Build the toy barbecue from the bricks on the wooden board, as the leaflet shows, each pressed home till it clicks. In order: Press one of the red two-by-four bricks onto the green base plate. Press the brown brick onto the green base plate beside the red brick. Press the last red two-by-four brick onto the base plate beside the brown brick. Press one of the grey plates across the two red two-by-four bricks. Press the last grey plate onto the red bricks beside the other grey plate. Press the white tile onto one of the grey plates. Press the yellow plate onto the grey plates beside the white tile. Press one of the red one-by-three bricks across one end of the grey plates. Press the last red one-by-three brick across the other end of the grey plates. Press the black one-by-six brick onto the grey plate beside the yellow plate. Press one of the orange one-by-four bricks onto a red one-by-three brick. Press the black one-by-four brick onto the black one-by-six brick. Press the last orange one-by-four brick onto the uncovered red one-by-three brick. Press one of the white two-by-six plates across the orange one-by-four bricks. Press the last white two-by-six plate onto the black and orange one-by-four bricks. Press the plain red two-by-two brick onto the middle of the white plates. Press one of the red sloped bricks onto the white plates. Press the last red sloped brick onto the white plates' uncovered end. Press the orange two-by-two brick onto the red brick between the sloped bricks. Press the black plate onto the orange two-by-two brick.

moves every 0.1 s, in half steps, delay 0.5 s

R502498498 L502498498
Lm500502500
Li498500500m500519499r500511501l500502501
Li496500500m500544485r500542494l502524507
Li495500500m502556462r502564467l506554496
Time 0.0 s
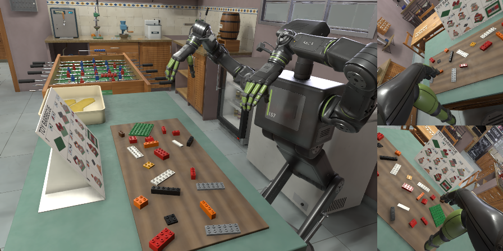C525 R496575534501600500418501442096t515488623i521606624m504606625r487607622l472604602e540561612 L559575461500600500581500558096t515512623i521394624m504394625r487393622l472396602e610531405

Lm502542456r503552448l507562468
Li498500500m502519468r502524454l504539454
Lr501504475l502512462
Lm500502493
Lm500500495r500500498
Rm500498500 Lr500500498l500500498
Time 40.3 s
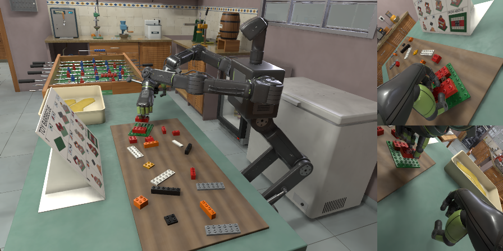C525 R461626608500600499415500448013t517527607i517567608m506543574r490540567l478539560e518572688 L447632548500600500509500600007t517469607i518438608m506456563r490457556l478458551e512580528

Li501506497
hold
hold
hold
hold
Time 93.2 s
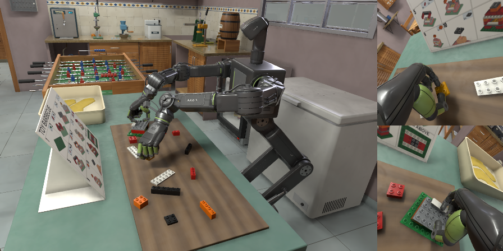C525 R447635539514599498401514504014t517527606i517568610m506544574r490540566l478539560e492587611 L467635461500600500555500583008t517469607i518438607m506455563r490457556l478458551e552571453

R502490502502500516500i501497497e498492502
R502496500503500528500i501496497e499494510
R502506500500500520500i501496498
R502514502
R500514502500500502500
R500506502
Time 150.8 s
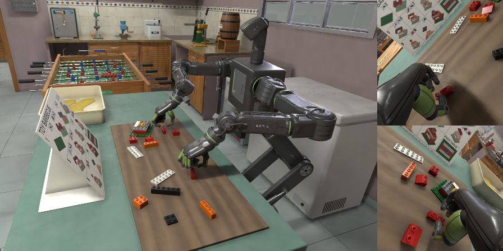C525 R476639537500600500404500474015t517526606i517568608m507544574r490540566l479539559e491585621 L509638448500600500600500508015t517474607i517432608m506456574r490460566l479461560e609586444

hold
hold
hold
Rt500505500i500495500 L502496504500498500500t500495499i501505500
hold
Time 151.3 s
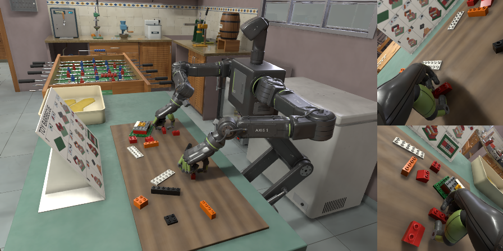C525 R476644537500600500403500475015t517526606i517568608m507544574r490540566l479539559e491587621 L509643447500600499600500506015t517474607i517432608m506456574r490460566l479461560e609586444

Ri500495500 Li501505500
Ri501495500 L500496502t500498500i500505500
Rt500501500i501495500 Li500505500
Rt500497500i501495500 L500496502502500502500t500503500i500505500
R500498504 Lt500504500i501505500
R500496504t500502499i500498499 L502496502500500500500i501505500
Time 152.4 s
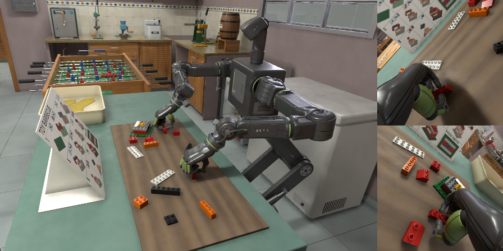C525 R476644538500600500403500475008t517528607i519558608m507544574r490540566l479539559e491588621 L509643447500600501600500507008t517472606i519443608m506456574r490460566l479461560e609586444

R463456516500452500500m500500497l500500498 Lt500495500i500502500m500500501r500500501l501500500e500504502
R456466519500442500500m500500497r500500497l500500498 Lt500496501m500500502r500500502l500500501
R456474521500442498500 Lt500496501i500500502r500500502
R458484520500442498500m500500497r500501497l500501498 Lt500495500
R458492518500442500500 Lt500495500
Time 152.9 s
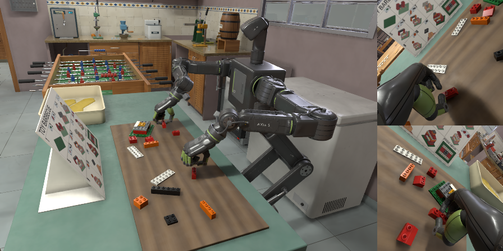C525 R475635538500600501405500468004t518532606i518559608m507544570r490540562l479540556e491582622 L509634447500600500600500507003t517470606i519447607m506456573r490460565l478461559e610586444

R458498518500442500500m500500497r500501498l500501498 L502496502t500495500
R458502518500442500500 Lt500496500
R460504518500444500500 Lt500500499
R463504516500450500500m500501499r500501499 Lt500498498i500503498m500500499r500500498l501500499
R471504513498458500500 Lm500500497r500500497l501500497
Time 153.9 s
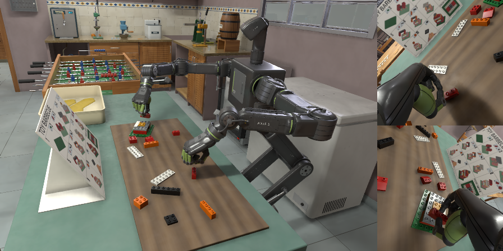C525 R451629546500600501479501402004t518533606i518559608m507544563r490542557l478541551e491587636 L509633447500600500600500507000t517461606i519449608m506456574r490460565l479461559e610586444

hold
hold
hold
hold
Lt500498499
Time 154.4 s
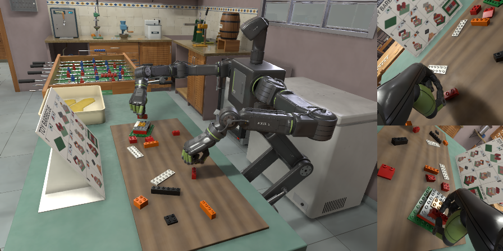C525 R448631547500600500494500400004t518533606i518559608m507545563r490542556l478541551e491590632 L509633447500600501600500507000t517461606i519449608m507456569r490459561l479460555e610586444

hold
Rt499504498r500501499 Li500501499
hold
R502496504 L500498502t500499499
R505488512500506500500 L502508502498506500500t500502500i500497500m500500501r500500501l500500501
R510480521500516500500e501480532 L504516504498510500500t500509501i499489500m500501503r500500502l500500502
R520478534500526500500 L506518503500510500500t500513502i498484501m500500505r500501503
R525480548500536500500 L506514503500510500500t500512500i498486500m500500505r500501503l500500502
R530484561500546500500 L504506504t500506500r500500502
R535484569500552500500 L502500504r500500502l500500501
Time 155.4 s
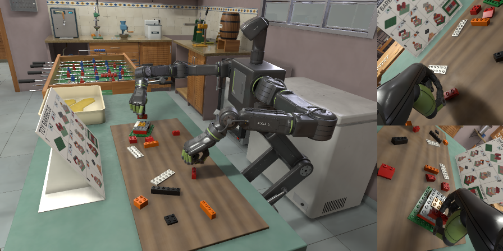C525 R448631547500600500494500400004t517533607i518559608m507545563r490543556l478541551e491590632 L509633447500600501600500507000t517461606i519449607m507456568r490459561l479460555e610586444

R538488573500554500500
R537492571498556500500 Lr500500501l500501501
R537496567498554500500
R532498561500548498500
R525502550500538498500 Ll501500501
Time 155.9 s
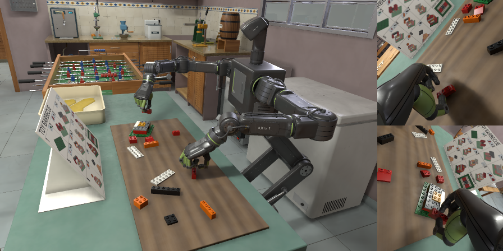C525 R453627558500600501466501406004t517533607i518559608m507545563r490543556l478541551e493584649 L510638448500600500600500499014t517474606i517432608m507457574r490460565l478460558e610586444

R520504538500530498500
R515502527502520500500
R510500517502512500500t499504498i502492496
R505498510
hold
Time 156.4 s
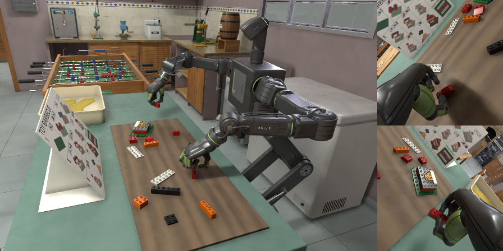C525 R462625576499600500425500434004t517533607i518559608m507545563r490543556l478541551e500581667 L510638448500600500600500499015t517474607i517432607m507457574r490460566l478461559e610586444

hold
hold
R495498488500492500500e495490492 L502510502
R487496471500480500500e488494481 L502522502
R477494454500468500500e481500468 L500522502
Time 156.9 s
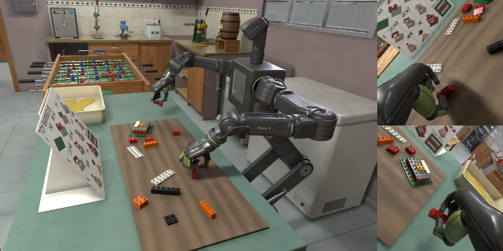C525 R465626583500600501415500448004t517533606i519559608m507545563r490543556l478541551e503581671 L510638448500600500600500499015t517474607i517432607m507457574r490460566l479461560e610586444

R470496441498458500500 L500516502
R462498427498446500500 L500508502
R457502418498440502500
R457508418496440502500
R462514426496444500500
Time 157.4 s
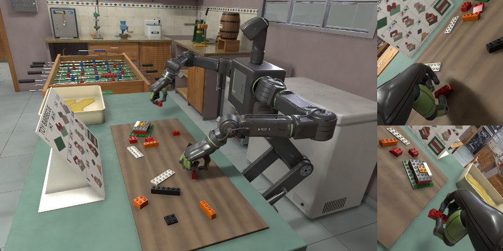C525 R464625580500600501419500442004t516533606i519559608m507545563r490543556l478541551e501580669 L510641448500600500600500499015t517474607i517432607m507457574r490460566l479461560e610586444

R468514439498454500500
R475514454498464502500
R487514471498478502500
R495514486498488502500
hold
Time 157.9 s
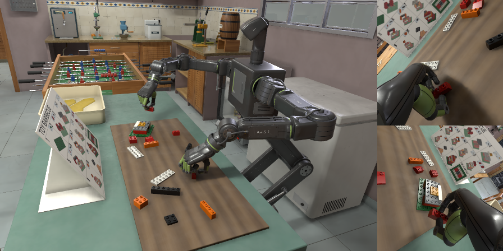C525 R454626559500600499456499410004t516533606i519559608m507545563r490543556l478541551e493583651 L510643448500600500600500499015t517474607i517432607m507457574r490460566l479461560e610586444

R500500502
hold
hold
R502498502
hold
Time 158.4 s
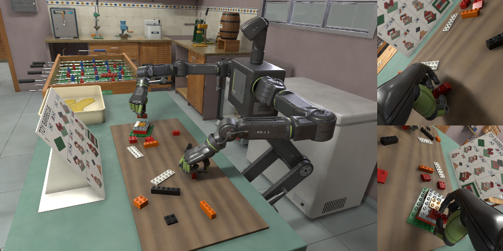C525 R448631547500600498484498401004t516533606i519559608m507545563r490543556l478541551e491589635 L510643448500600500600500499015t517474607i517432607m507457574r490460566l479461560e610586444

hold
R505502506
R507508507500502500500
R507508507
R502506504
R500504502t501504498
R500504500
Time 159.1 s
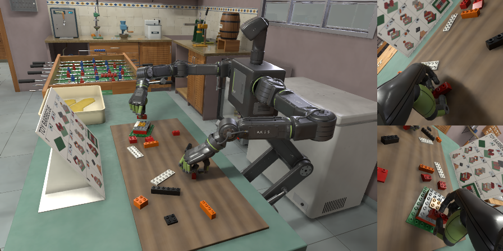C525 R448631547499600497485497401004t516533606i519559608m507545563r490543556l478541551e491589635 L510643448500600500600500499015t517474607i517432607m507457574r490460566l479461560e610586444

R498504498
R498502496
R500500498
R500502502
R500504502
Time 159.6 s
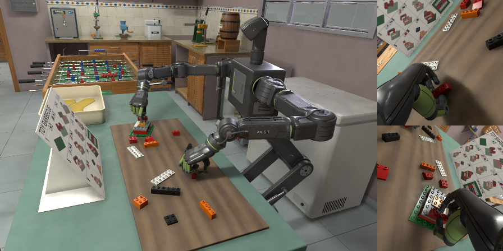C525 R448634548499600498484498401004t517533607i519559608m507545563r490543556l478541551e491590636 L510643448500600500600500499015t517474607i517432607m507457574r490460566l479461560e610586444

R500504502
hold
hold
hold
R500506502t501507496i501489493r499500500
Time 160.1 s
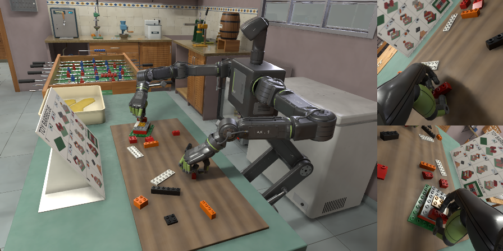C525 R447635547500600498484498401004t517533607i519559608m507545563r490543556l478541551e491591635 L510643448500600500600500499015t517474607i517432607m507457574r490460566l479461560e610586444

R500510504t502510495i502487492
R500514504e500500500
R502516504
hold
hold
R504506504
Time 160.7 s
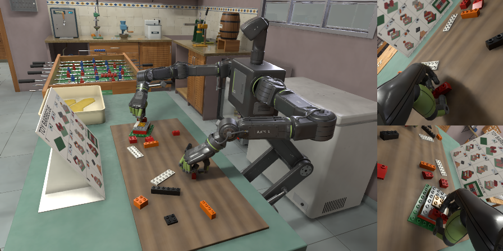C525 R447635547499600497484497401004t517533606i518559608m507545563r490543556l478541551e491591634 L510643448500600500600500499015t517474607i517432607m507457574r490460566l479461560e610586444

R504502504
R502500504
hold
hold
Rt501510495i497487491
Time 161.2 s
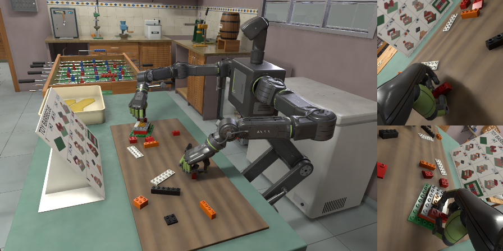C525 R447636547499600497483497401004t519533606i524558608m507545563r489543556l478541551e491591635 L510643448500600500600500499015t517474607i517432607m507457574r490460566l479461560e609586444

hold
Rt502505498i499492496 Lt500495500i500505501
Rt501500500i505498500 L502496502
R502500502t501497500i506501500 L502496502500502500500
R502496502t499495501i503504500 Li501506500
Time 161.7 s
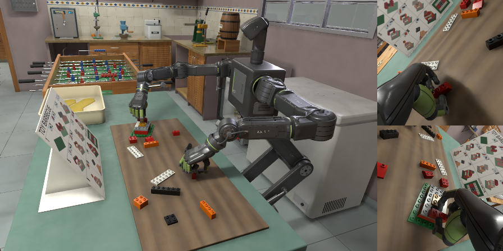C525 R447636547500600497484497401004t518533606i524558608m507545563r489543556l478541551e491591635 L510643448500600500600500499015t517474607i517432607m507457574r490460566l479461560e610586444

R502490502t498489500i502512500m500499503r500499502l500499501 Li501506500
R502480502t497485501i498518499m500499506r501497503l501497503 Lt500503500i501506500
R505470510500504500500t498489501i496513499r500498506l501498505 Li501506499
R508460521500512500500t499495499i494506499m499500506r500499504l501499503 Lt500499498i500502498
R517460545500528500500t500500499m499500506r500500503l500500502 L502492504t501494498i500502498m500500497r500500498l500500498
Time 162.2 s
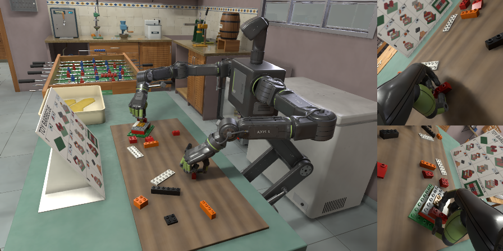C525 R447636547500600498484498401006t519531606i524560609m507545563r489543556l478541551e491591635 L510643448500600500600500498008t517469607i518436608m507457574r490460566l479461560e610586444

R526468572500546500500i496500500r500500502l500501503 L502482504t501491497i500503498r500500497
R531476587500556500500m500500503r500500502 L501464506500498500500t501494498i501504498m500500497l501500497
R532482591500558500500r500500502l500501503e532468591 L495448511500494500500t500494498i501507497m500500497r500500497
R531488589500560498500r500500502e535470581 L477446533500482500500m500500497r500500497l501500498
R531494585500558498500r500500502 L452458565500466498500m500500497r500500497l500500498
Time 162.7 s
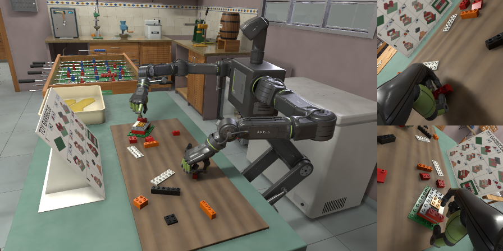C525 R448629550499600498477498403028t516517607i520576608m506543570r490540561l479539555e491588638 L510643448500600500600500498006t517471606i519443608m507457574r490460566l479461560e610586444

R531498583502556498500r500500502l501499501 L435470589500454498500m500500497r500500497l500500498
R529502581502554498500 L427472596500448500500
R526504572500548498500 L428474598500444500500m500500497r500499497l500499498e356456509
R520504558500538498500 L428476598500444500500e342448528
R514504543502528498500 L426478598500444500500m500500497l500499498
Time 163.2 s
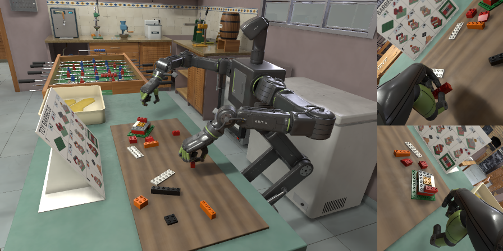C525 R456624573498600499431498428027t516518606i517576608m506543574r490540564l478540559e498580662 L506632453500600500600500509004t518468607i518441609m507456569r490460562l479460556e608585444

R511502529502518498500 L426484600500444500500
R508500515502510498500 L426488600500444500500m500499498r499499499l500499498
L424492600500444498500e357476611
R504498502500500500500 L424494600500446498500
L424496600498446500500i502508496r500499499
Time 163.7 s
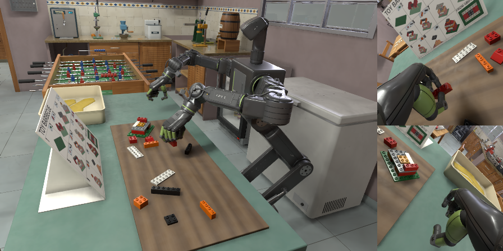C525 R462625592499600499407499464027t516518606i517576608m506543574r490540566l479539560e506579676 L485625479500600500583500555004t518468607i518441609m507456565r491459558l479459553e573575444

L428502598498448502500
L435506589500452502500
L445510574500460502500
L459518554500470502500
L473524535500478502500
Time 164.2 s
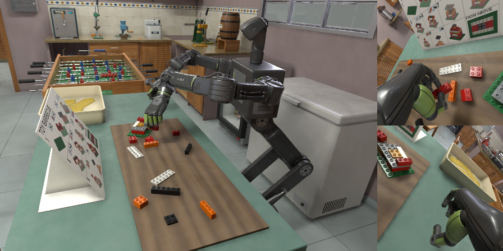C525 R463626595500600500405500470027t516518606i517576608m506543574r490540566l479539560e507579678 L464623506501600500544499590004t518468607i518441609m507455563r490459557l478458551e532568470

L487522513
L496516502
L502506496e498496504
Le498496502
hold
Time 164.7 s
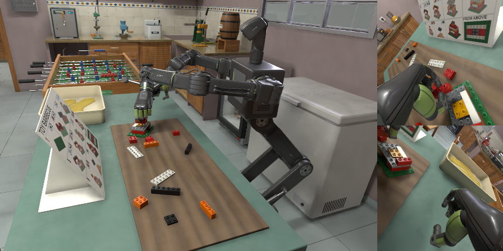C525 R463626596500600500405500470027t516518606i517576608m506543574r490540566l479539560e507579678 L448627527501600500506500600004t518468607i519442609m507455563r490458556l478458551e514574506

hold
hold
hold
R504498496 L504498496
R503498494 L503498494
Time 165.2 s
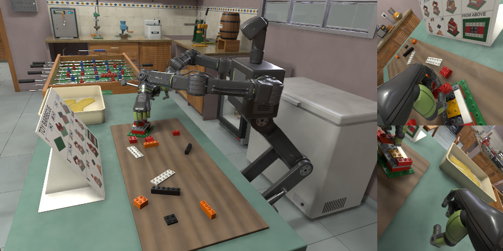C525 R463626595500600500405500470027t516518606i517576608m506543574r490540566l479539560e507579678 L447630528500600500504500600004t518468607i519442609m507455563r490458556l478458551e513576511

hold
hold
hold
L504498500
hold
hold
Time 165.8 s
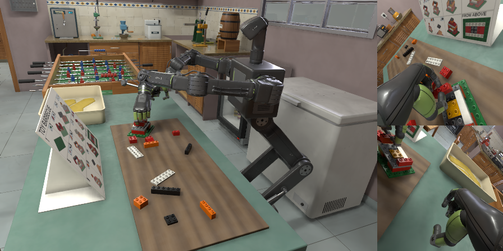C525 R463626595500600500405500470027t516518606i517576608m506543574r490540566l479539560e507579677 L447630527500600500504500600004t518468607i519442609m507455563r490458556l478458551e513576511

L485502495500510500500
L471506495500518500500
L482508498500512500500
L496506498
L504504498
L506504497
L506502499
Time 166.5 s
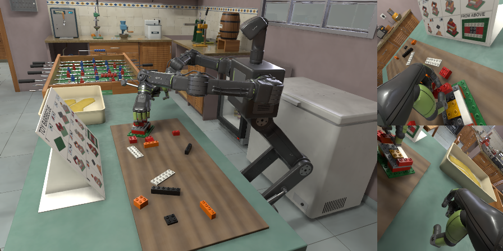C525 R463626595500600500405500470027t516518606i517576608m506543574r490540566l479539560e507579677 L446631527500600500507500600004t518468607i519442609m507455563r490458556l478458551e513576511

L506502503
L506502503
L506502499
L506504497
L504504498
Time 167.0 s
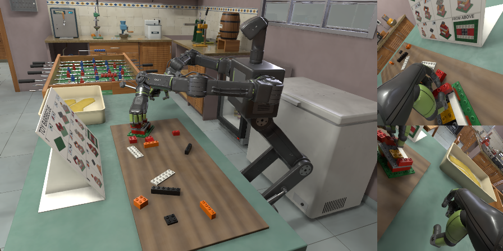C525 R463626595500600500405500470027t516518606i517576608m506543574r490540566l479539560e507579677 L443633527500600500513500599004t518468607i519442609m507455563r490458556l478458551e512578512

hold
hold
hold
L504508498t501492496i501511494r500499500
L504512498t501489494i502513492
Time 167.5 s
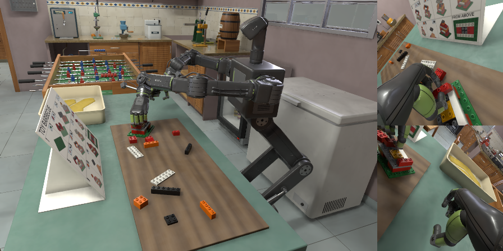C525 R463626595500600500405500470027t516518606i517576608m506543574r490540566l479539560e507579677 L444634527500600500513500599004t518467607i519442609m507455563r490458556l478458551e512578511

L504516498
L502516498
L502514498
R500498498
L502508500
L502502500
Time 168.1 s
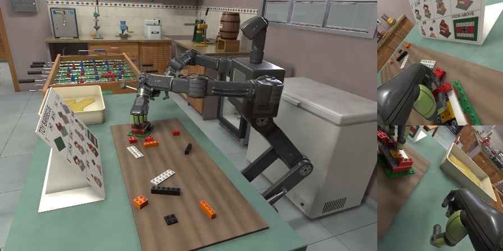C525 R463626595500600500405500470027t516518606i517576608m506543574r490540566l479539560e507579677 L444634527499600500513500599004t518467606i519441609m507455563r490457556l478458551e512579511

hold
hold
hold
L504498500500500500500
hold
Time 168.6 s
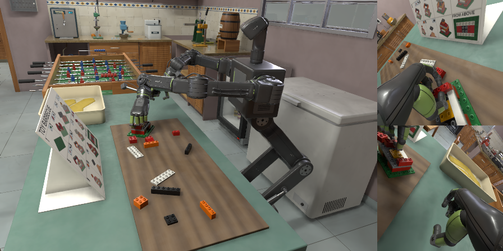C525 R463626595500600500405500470027t516518606i517576608m506543574r490540566l479539560e507579677 L444635527499600500512501599004t519467606i522441608m507455563r490457556l478458551e512579512

L502498498t502489495i499514492
hold
Lt502494497i500509495
Lt500499499i503503498
Lt500502500i504499500
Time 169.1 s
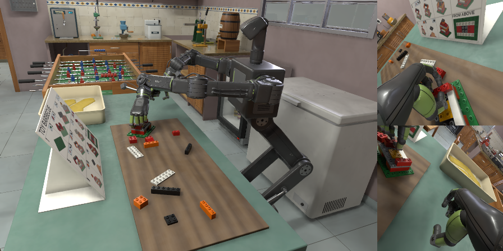C525 R463626595500600500405500470027t516518606i517576608m506543574r490540566l479539560e507579677 L444635527500600499512501599003t518467606i522442609m507455563r490457556l478458551e512579512

Lt499504500i503496500
Lt498507500i501490500m500500502r500501501l500501501
Lt498509501i498490499m500501506r500502504
Lt499504500i497494499r500501504l500502505
Li497499499m499500506r500502504l500501504
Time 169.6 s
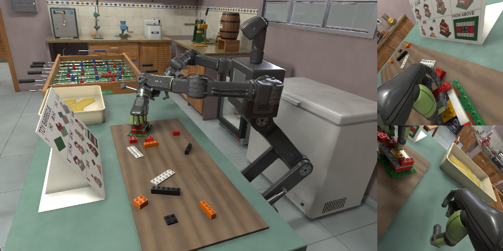C525 R463626595500600500405500470027t516518606i517576608m506543574r490540566l479539560e507579677 L444635527500600500512501599004t519467607i521441609m507455563r490457556l478458551e512579512

Lt500498500i497501500m499500506r500501506l501502504
Lt500499500i498501500l501501504
L504492498500502500500m500500503r500499503l501500504
L504482498r500500502
L505472491
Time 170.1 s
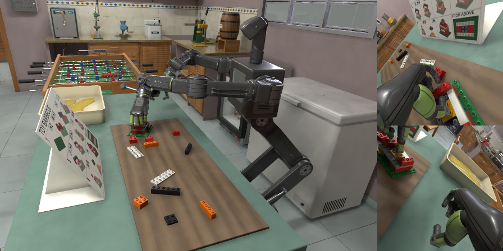C525 R463626595500600500405500470027t516518606i517576608m506543574r490540566l479539560e507579677 L444635527500600500512501599017t517476607i520431608m507456568r490459560l478460554e512579512

L511466475
L523468451
L536478420502498500500
L544486397e533484396
L545490387500498500500e542486397
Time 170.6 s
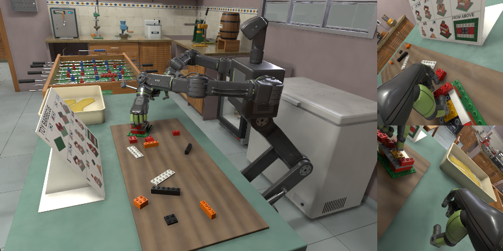C525 R463626595500600500405500470027t516518606i517576608m506543574r490540566l479539560e507579677 L444633527500600499513501599016t517475607i518432608m506456574r490460566l479461559e512578511

L547494389500498500500e546492405
L545496391e551494412
L545500393500498498500
L545502393
L545504393500498500500
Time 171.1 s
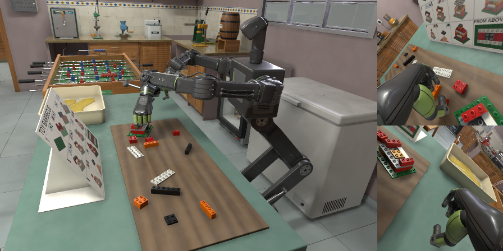C525 R463626595500600500405500470027t516518606i517576608m506543574r490540566l479539560e507579677 L452627508499600500512500599016t517475607i518432608m506456574r490460566l479461560e518573492

L545508393500498500500e562502439
L543510393500498500500
L543512393500498500500
L543516395500498500500
L543518395500498500500
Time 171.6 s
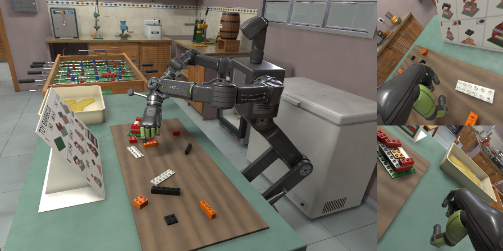C525 R463626595500600500405500470027t516518606i517576608m506543574r490540566l479539560e507579677 L464627477500600500510500599016t517475607i518432608m506456574r490460566l479461560e533572468

L544518397e559508468
L540516405500498500500e548504477
L535516414
L529516433498498500500
L521512452
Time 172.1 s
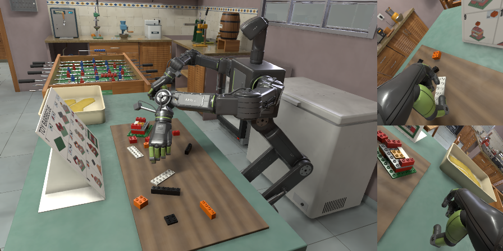C525 R463626595500600500405500470027t516518606i517576608m506543574r490540566l479539560e507579677 L477631448500600500509500600016t517475607i518432608m506456574r490460566l479461560e551575453

L513512472
L507508487
hold
hold
hold
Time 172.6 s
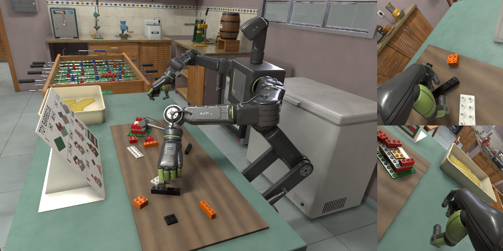C525 R463626595500600500405500470027t516518606i517576608m506543574r490540566l479539560e507579677 L486636424501600500507500600016t517475607i518432608m506456574r490460566l479461560e565578446

hold
hold
L500496504
L501496506
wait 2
L500498502
L498508502
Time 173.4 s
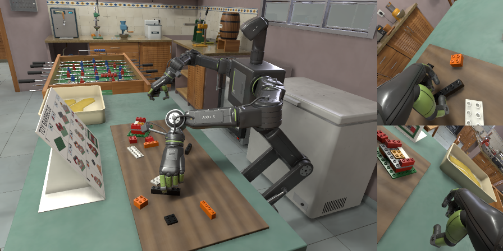C525 R463626595500600500405500470027t516518606i517576608m506543574r490540566l479539560e507579677 L488638421500600500507500600016t517475607i518432608m506456574r490460566l479461560e566579446

L498520502500500502500
L498520502
L500514502
hold
hold
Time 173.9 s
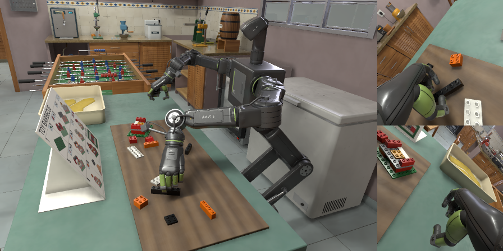C525 R463626595500600500405500470027t516518606i517576608m506543574r490540566l479539560e507579677 L487638422500600500507500600016t517475607i518432608m506456574r490460566l479461560e566579446

hold
Lt500495500i500505500
hold
L502498502i500505500
Li501505500
